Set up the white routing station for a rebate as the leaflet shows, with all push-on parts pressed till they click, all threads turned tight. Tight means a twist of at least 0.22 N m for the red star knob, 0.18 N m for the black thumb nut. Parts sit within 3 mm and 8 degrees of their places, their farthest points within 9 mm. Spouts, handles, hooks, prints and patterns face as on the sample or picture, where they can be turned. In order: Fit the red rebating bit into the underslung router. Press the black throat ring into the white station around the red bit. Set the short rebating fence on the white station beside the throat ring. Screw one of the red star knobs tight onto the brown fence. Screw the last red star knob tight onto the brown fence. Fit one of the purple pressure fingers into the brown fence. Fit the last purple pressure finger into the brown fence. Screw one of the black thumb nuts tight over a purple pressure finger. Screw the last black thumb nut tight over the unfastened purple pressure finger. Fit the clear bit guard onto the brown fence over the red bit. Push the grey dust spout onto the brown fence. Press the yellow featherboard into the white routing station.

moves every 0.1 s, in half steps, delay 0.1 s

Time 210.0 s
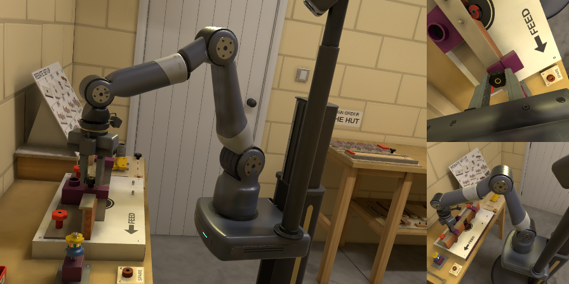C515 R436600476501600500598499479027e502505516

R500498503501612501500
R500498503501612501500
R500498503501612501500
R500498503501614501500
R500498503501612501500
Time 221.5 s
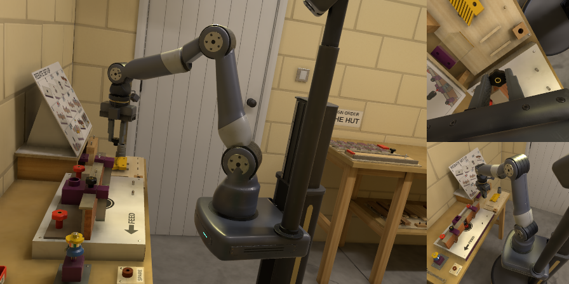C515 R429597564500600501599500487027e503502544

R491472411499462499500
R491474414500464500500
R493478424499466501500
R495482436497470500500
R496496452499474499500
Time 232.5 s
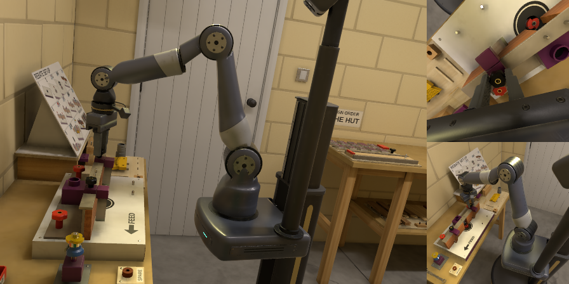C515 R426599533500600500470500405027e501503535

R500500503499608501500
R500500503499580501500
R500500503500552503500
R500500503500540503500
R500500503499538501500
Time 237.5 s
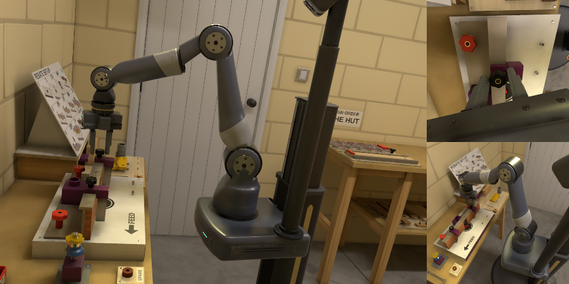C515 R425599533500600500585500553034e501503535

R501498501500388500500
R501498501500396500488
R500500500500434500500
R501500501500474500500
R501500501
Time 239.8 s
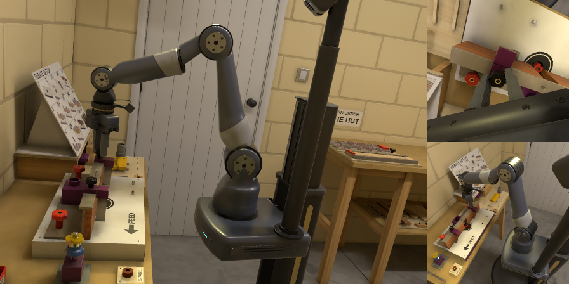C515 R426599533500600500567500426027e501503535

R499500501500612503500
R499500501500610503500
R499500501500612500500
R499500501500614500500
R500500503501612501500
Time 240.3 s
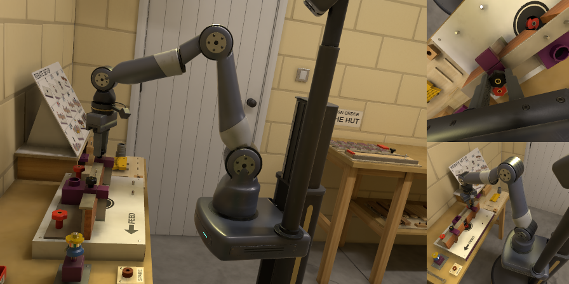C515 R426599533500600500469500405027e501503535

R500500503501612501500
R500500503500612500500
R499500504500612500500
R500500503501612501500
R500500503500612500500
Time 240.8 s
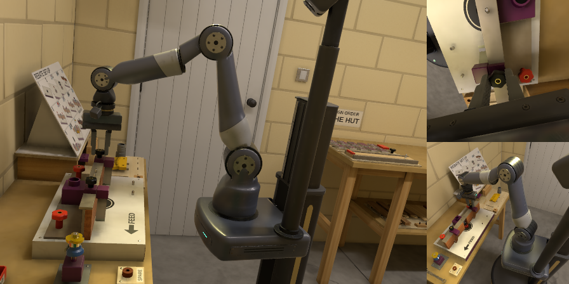C515 R426599532500600500402500479027e501503535

R500500503500612500500
R501500504500612500500
R501500504500612500500
R501500504500612500500
R501500504500606500510
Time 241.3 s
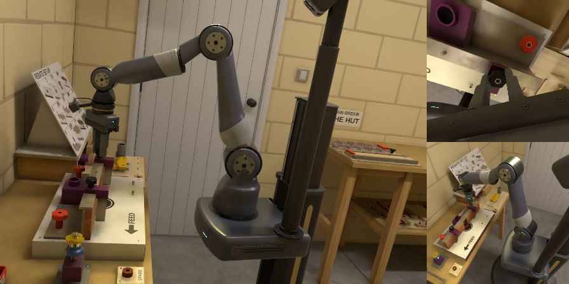C515 R425599532500600500432500574027e501503535

R501500504500566500507
hold
R501500499500504500500
R501500499
hold
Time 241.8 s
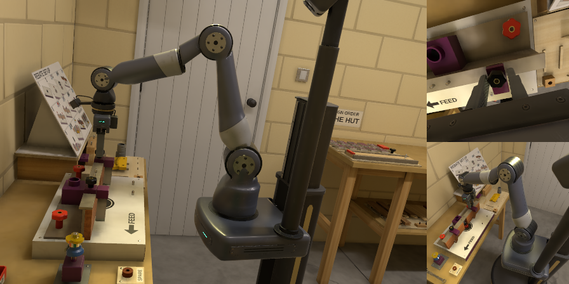C515 R425600533500600500477500597034e501503535

hold
R501498501500474500500
R501498501500446500500
R501500501500420500500
R500500500500400500500
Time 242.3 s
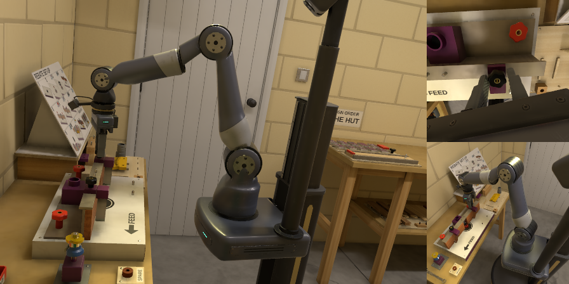C515 R426600533500600500452500588034e501503535

R500500500500390500500
R501498501500390500500
R501498501500386500500
R501498501500386500500
R500500500500388500500
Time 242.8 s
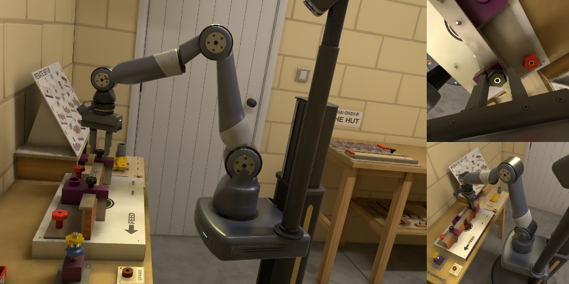C515 R425600533500600500400500504034e501503535

R501500501500390500500
R501500501500388500500
R501498501500388500500
R501500499500386500500
R501500499500388500500
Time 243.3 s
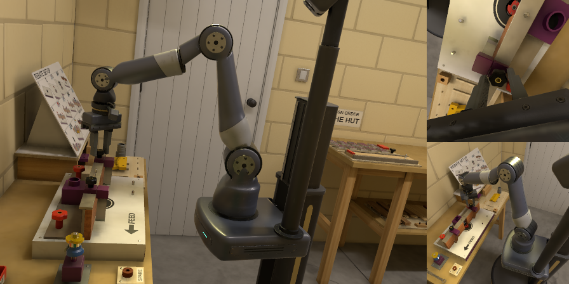C515 R425600533500600500446500416034e501503535

R501500501500388500500
R501498501500388500500
R501498501500388500500
R500498500501392501500
R500500500501410501500
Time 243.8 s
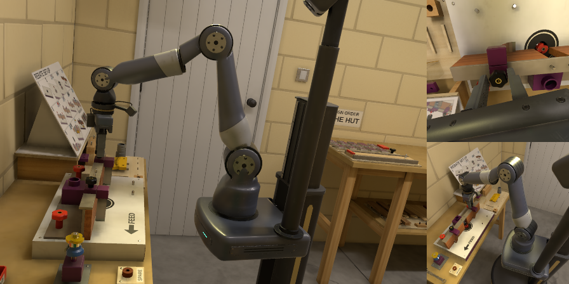C515 R426600533500600499546500411034e501503535

R501500501501434499488
R501500501501464499500
R501500501500486500500
hold
R499498501500500500491
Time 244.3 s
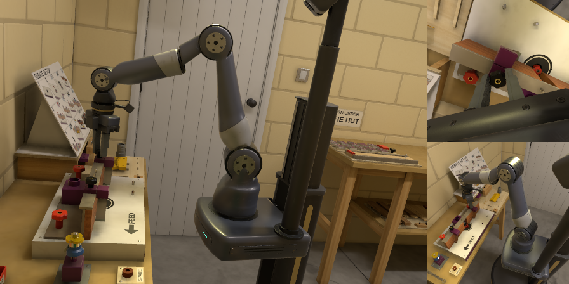C515 R426600533500600500578500438027e501503535

hold
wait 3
R499498501499532501500
R499498501499568501500
R499498501499594501500
R499498501500606500500
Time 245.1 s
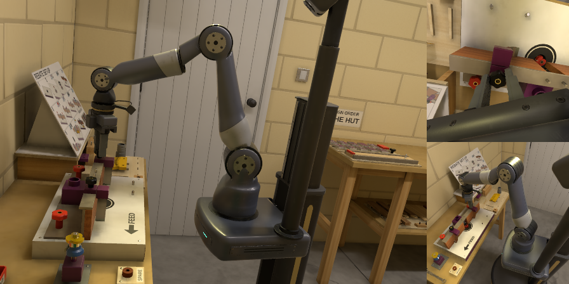C515 R426600533500600500554500416027e501503535

R499498501500612500500
R499498501500612503500
R500500503501614501500
R500500503500616500500
R500500503500614500500
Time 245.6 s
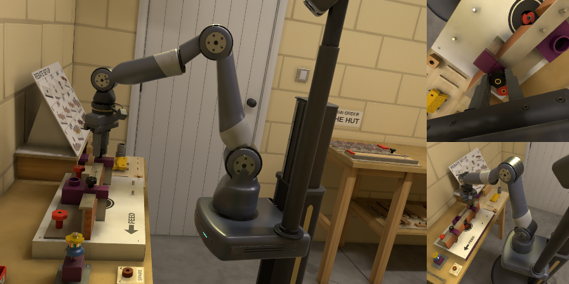C515 R426600533500600500456500410027e501503535

R500500503500614500500
R500500503500614500500
R500500503500614500500
R500500503500614500500
R500500503500614500500
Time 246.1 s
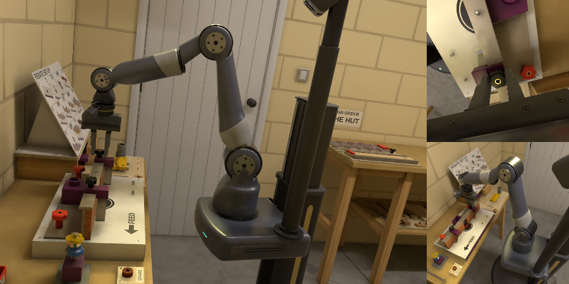C515 R426600532500600500400500493027e501503535

R500500503500614500500
R500500503500612500500
R500500503500602500500
R500500503500582500500
R500500503501548501500
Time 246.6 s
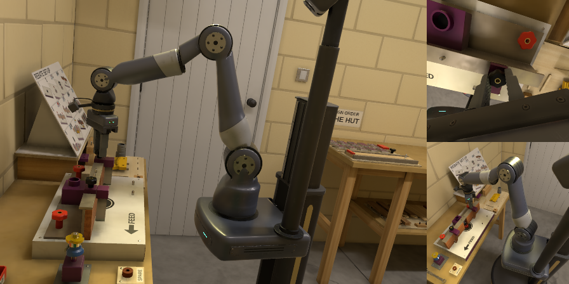C515 R426600533500600500438500578026e501503535

R499500501500520503500
hold
hold
R499500501500504500511
hold
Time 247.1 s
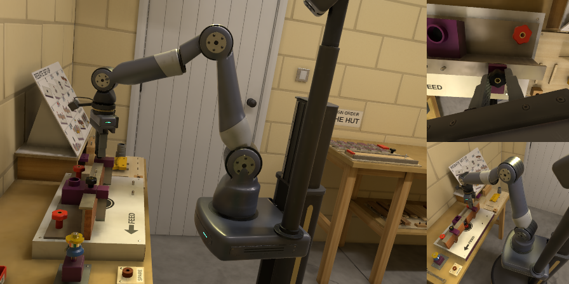C515 R426600533500600500449500586026e501503535

hold
hold
hold
hold
R501482501
R500462503499500504533
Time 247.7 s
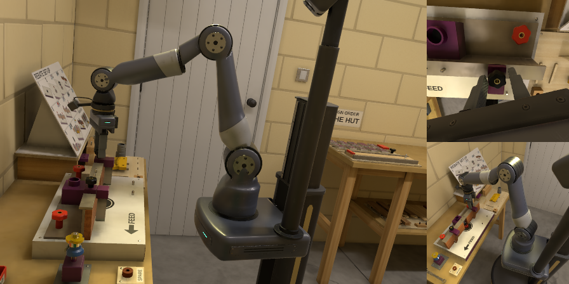C515 R425600533500600500450500587037e501503535

R499454510495502511500
R495458523490506519500
R488484553488508524500
R483512578485508527500
R481530592485510530500
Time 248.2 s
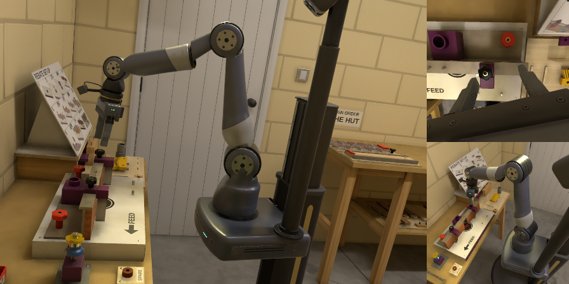C515 R423592541484599493454499589070e509500537

R481536595486512531500
R479538597485512533500
R479536597485512533500
R481536598487514534500
R481534595488514533500
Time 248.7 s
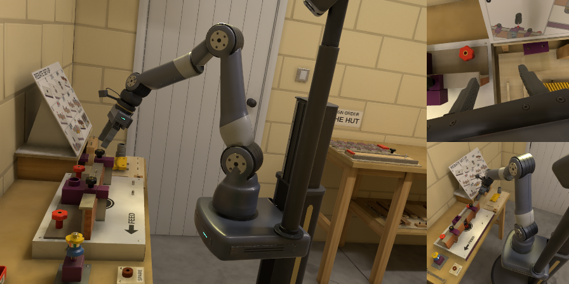C515 R418601567455588483464500593070e508501547

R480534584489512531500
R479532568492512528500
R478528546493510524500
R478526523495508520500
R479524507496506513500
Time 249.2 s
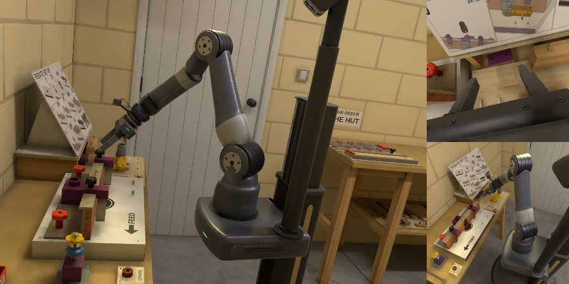C515 R413610585433572482475501597070e501507560

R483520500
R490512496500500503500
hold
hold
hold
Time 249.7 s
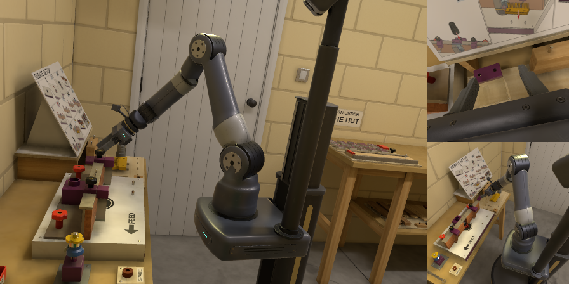C515 R410614585430569483477501597070e496510563

hold
hold
R501498499
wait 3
R511496494500498500500
R525492488
R531490485500496500500
R531492485
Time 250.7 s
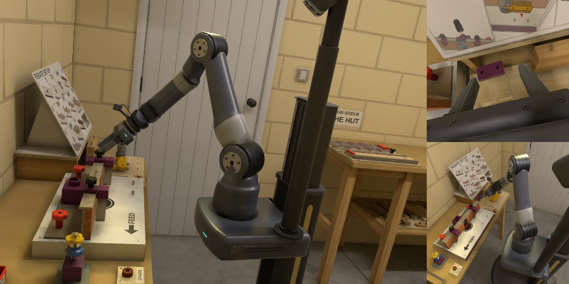C515 R412613584430569482476501597070e498508562

R520500488500498500500
R507510490
hold
hold
R500500500
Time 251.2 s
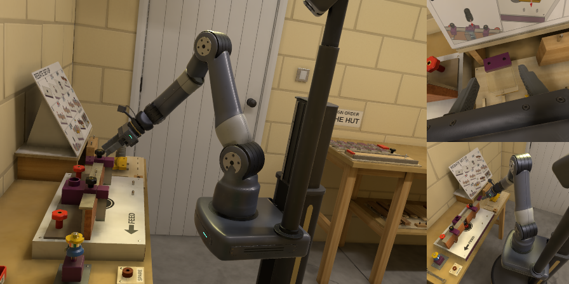C515 R416614581430569481474501597070e500507561

hold
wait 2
R494510497
R486520495
R481526493
R479528493
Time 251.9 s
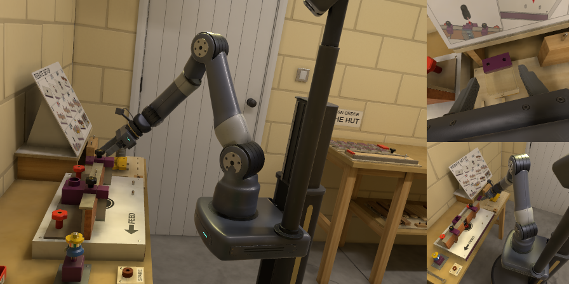C515 R414617581430569481474501597070e498509562

R481526493
R486522495
R490516496
R491512497
hold
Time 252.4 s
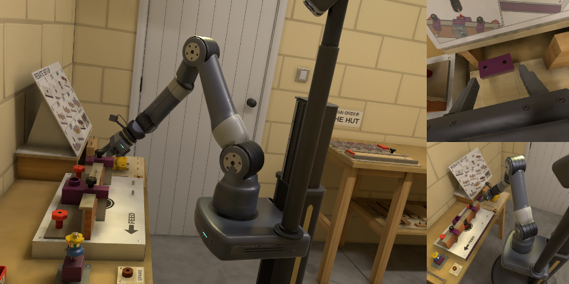C515 R410623579430569481474501597070e491513564

hold
R503498500500500500460
R503498500500500500460
R500498500500500500460
R500500500500500500460
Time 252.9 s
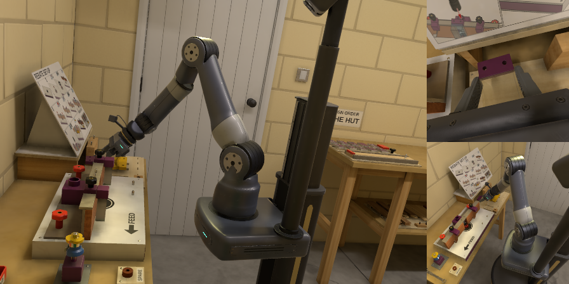C515 R410624579430569481474501597058e491513564

R500500500500500500490
R501500499500500500490
R501500499500500500490
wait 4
R517494503
R534488502
R550476500499500501500
R565464496500500497500
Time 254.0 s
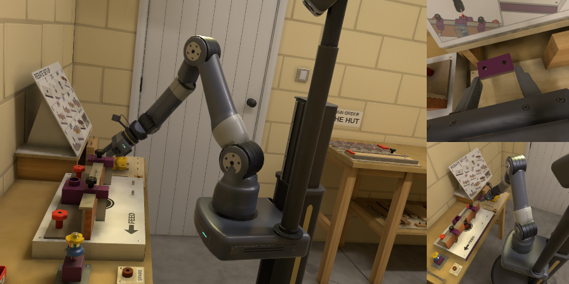C515 R413622579429567481474500597058e493512564

R562444487501502501500
R560428480500502503500
R552414475499502507500
R550410471499504507500
R552416458499504507500
